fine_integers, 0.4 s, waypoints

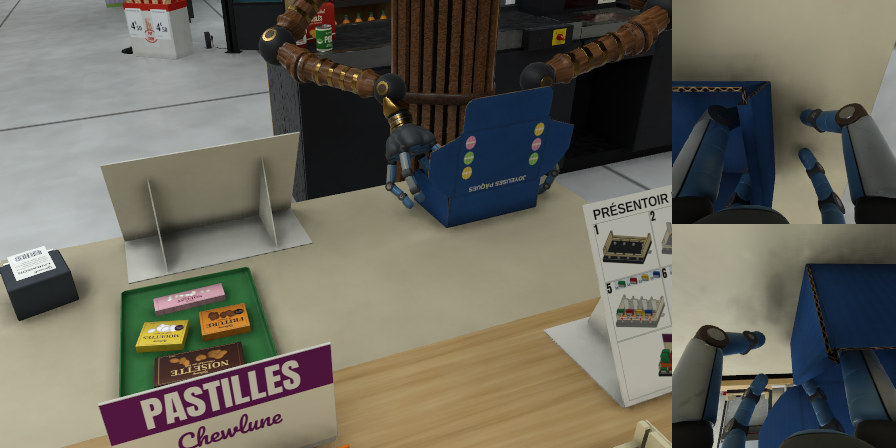R 721 28 65, 50 40 -77, 4 88 48, 80, tips 0 -49 178, 42 6 175, 0 50 179, -49 0 179. L 538 261 20, 3 -3 -100, -98 20 -3, 71, tips 0 45 179, 46 -1 179, 1 -46 179, -46 1 179. Base. Camera 2055 139 735, -85 -22 -49, -23 97 -5
72055,2784,6487,2313,25524,6395,8021,0,-4939,17843,4160,583,17542,26,5042,17930,-4948,-1,17891,53794,26056,1980,19815,-24346,658,7092,0,4491,17899,4581,-112,17880,80,-4562,17890,-4550,68,17907,0,0,0

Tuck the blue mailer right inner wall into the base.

73312,1553,5853,2037,25360,5990,7889,0,-4946,17841,2825,-2885,17025,26,4839,17882,-4958,-1,17884,53119,27049,966,19816,-24443,13,5638,0,4439,17900,3196,1932,17395,-1300,-3003,17396,-4519,44,17935,-10,13,2
